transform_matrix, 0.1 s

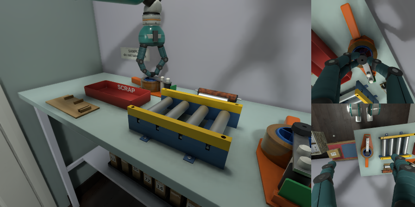R 408 -33 268, 0 0 -100, 0 100 0, 126, tips 0 -75 146, 12 74 147, -12 74 147. L 582 390 69, 0 -1 -100, 84 -55 0, 16, tips 0 17 144, 12 -15 145, -12 -17 146. Base. Camera 165 56 190, 72 55 -42, 61 -79 0
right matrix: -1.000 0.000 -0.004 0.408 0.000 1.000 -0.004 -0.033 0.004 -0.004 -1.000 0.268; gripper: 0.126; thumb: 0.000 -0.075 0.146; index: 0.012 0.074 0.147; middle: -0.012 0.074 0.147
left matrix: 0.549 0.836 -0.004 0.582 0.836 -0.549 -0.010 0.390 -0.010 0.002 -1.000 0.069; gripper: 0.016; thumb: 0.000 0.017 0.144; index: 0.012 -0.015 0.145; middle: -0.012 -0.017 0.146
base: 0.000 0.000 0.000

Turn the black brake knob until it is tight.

left matrix: 0.889 0.457 -0.008 0.580 0.457 -0.889 -0.007 0.389 -0.010 0.002 -1.000 0.066; gripper: 0.001; thumb: 0.000 0.002 0.138; index: 0.012 -0.006 0.142; middle: -0.012 -0.006 0.143
